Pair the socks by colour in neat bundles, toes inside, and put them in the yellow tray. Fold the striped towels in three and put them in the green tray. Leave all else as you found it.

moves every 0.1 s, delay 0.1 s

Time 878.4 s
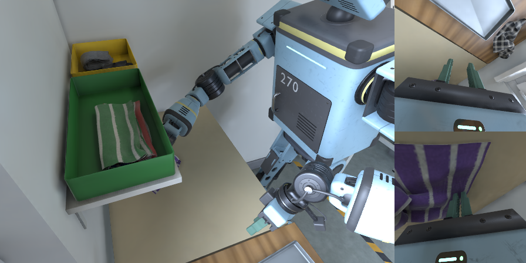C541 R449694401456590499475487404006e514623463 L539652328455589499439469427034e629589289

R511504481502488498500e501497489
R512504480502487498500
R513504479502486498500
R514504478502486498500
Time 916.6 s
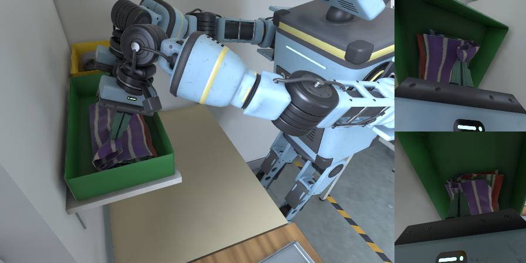C541 R441594388462591485585541534002e504566457 L457592348462591485415459466002e551564343

R514502505503500492500 L514503505503500492500
R514503505503500492500 L514503505503500492500
R513503505503500492500 L513502505502500492500
R511502504502500493500 L510502503502500493500
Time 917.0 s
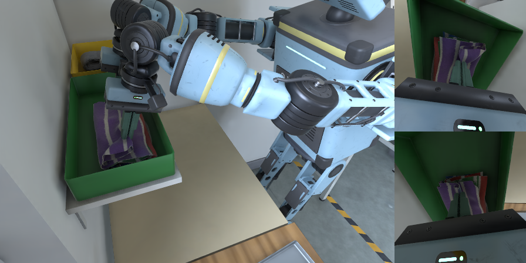C541 R447595391472596489589530535002e504566456 L463593351472595489411470465002e550564344

R507501503501500496500 L507501503502500496500
R504501501501500498500 L504501501501500498500
hold
R500500500
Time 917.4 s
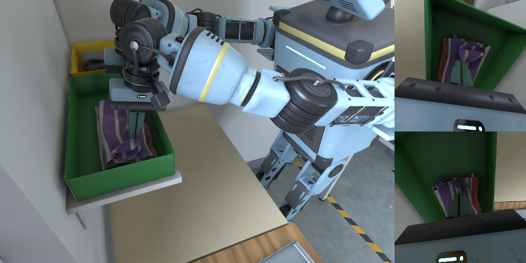C541 R450595392478597491590524536002e505566456 L465593352478597491410476464002e550563344

hold
hold
hold
hold
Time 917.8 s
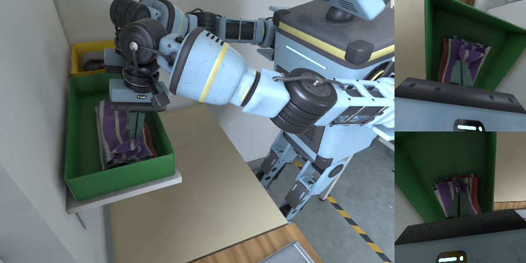C541 R449595392478597491590524536002e504566456 L465593352478597491410476464002e550563344

R503501501501500497500 L504501501501500498500
R505502502502500495500 L507502502502500495500
R506502501502500495500 L507502501502500494500
R505502502501500495510 L507502501501500495510
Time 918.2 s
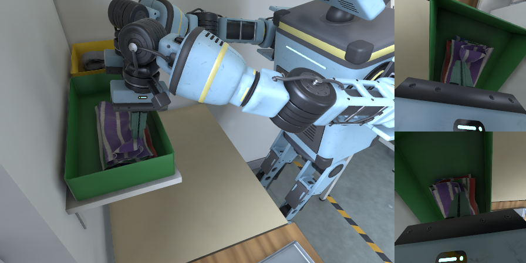C541 R451596393483598493591518536002e506565454 L467594352483598493409482464002e550563346

R504501502501500497508 L506501502501500497508
R504499501501500498509 L505500502501500498515
R504498501 L505499501e501497495
R504497501500500499508 L505497501500500499506
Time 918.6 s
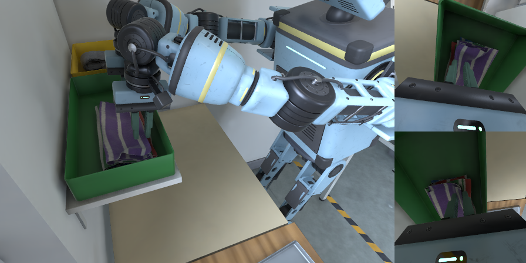C541 R453596393487599495592514536020e506565454 L470594353486599494408485464020e550563345

R503492501500500500500 L503491501500500500500
R502484501499500502500e500489505 L502483501499500502500
R502477502499500504500 L503477501498500504500
R503474503498500506500 L503474501498500506500
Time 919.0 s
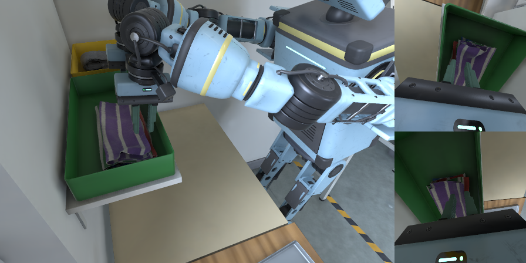C541 R454589394484599494592517536021e506561456 L471587353484598493409482464021e552560343

R504475503496500510500 L504475500497500510500
R504478505495500513500 L505479500496500512500
R504483505496500512500 L505485499496500512500
R503488505496500510500 L504488499496500511500
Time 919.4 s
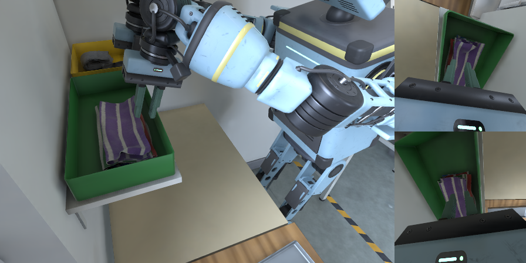C541 R456580396468594487587535535021e502560466 L473578353467594487413465465021e556558334

R502490505496500510500 L504491498496500510500
R502490505496500510500 L504491498496500510500e510498483
R502490505496500510500 L504491499497500510500e509497485
R502491504497501509500 L504491499497500509500
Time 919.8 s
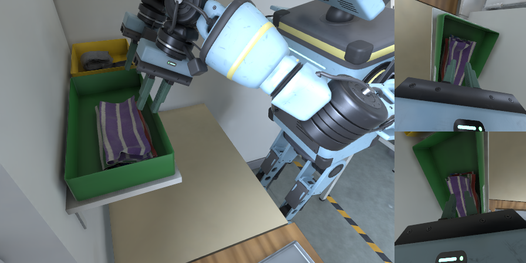C541 R457575398454587481580550532021e500561475 L475574353453586481420450468021e561558326

R502495502498500505500 L502494499498500505500
hold
R499501500500500500500
hold
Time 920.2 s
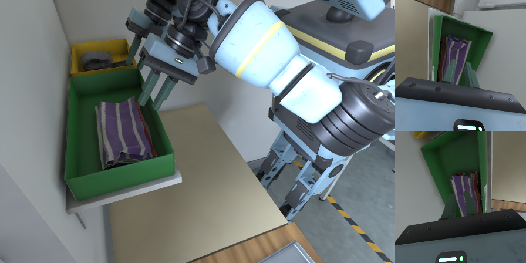C541 R457574398450584479578554531021e499561477 L475572352450584480422446469021e562558325

R501500501500500500506 L500501500
R507498505500500501500 L497505496501500497500
R513497510499501502508 L492511493502500493500
R517495515499501502500 L489516491504500490500
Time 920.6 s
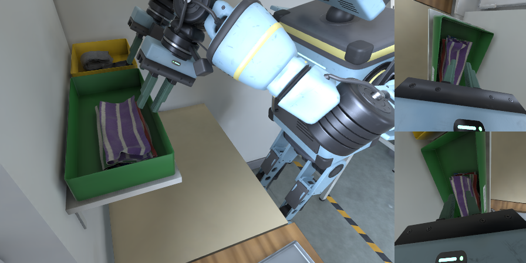C541 R460573400448583479577556530031e499562480 L473574351454587481419450468021e561558326

R521495517498501502504e499498521 L488519489504500489500
R523495518498501503500 L488520489504500489500
R524495518499501503505e502494523 L489520490504500489500
R524495518499501502500e504488523 L492519492503500491500
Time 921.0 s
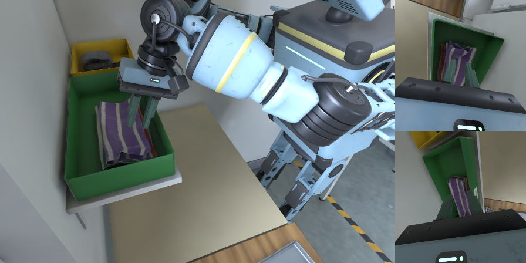C541 R470571408444580478575560527040e499560490 L468583346470595488412467465021e555560335

R522497517499501502504e505487522 L494519494502500493500
R520501515499501501500e504492518 L496521496502500495500
R520500513499502500504e504492516 L498518498502500497500
R520502513499502499500e504494514 L499519498501500497500
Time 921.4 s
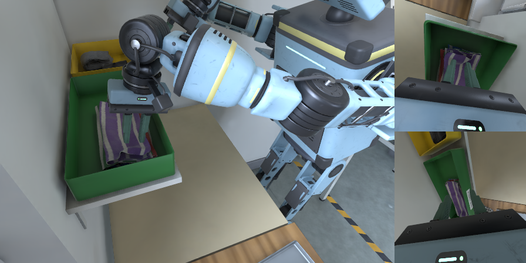C541 R479570416442578477575562525048e500556499 L467592344478597491410476464021e552562340

R520503513499501499504e504494515 L499519499
R519502514499501499500e505494515 L499513500500500499500
R518504513499501499504e505494513 L501511500
R516502511e505494511 L502502501500500499500
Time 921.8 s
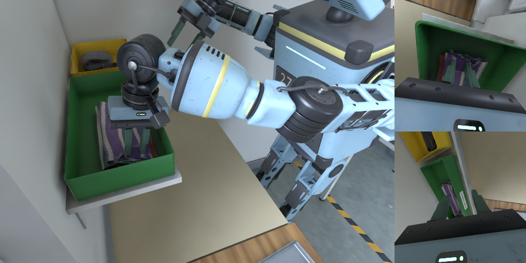C541 R488571422443579477576562522056e502553505 L466598344480598492409478464021e552565340

R513504509500501499504 L504503500
R510502506 L505499501
R506501504 L507501501501500499500
R503501502 L506501501
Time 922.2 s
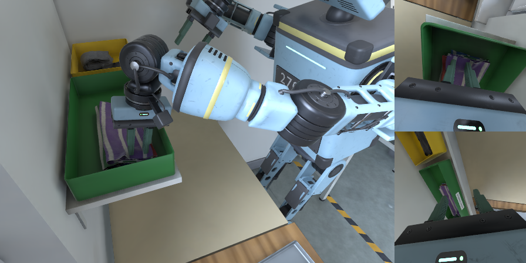C541 R492573425443579477576561521060e503553508 L469599344482598492409480464021e553566337

L504499501
L503493501
L502485501499500501500
L502477501499500503500
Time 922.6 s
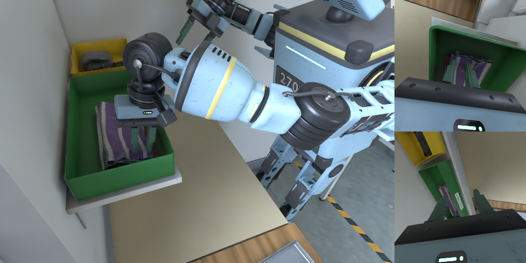C541 R492573425443579477576561521060e503553508 L470596345481598492409480464021e553565336

L504472501499500505503
L508470501497500508500
L512469502496500511503
L517469502495500514500e520491470
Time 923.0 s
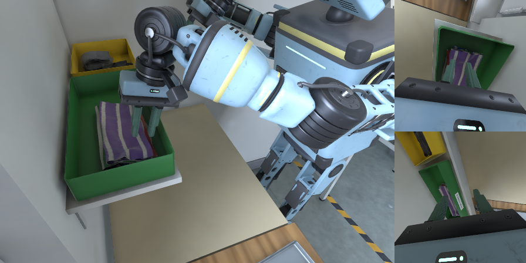C541 R492573425443579477576561521060e503553508 L473582346470594488412467465027e558561329

L520470502494500515500
L519476502495500513500
L514484502497500509500
L506492501499500505500
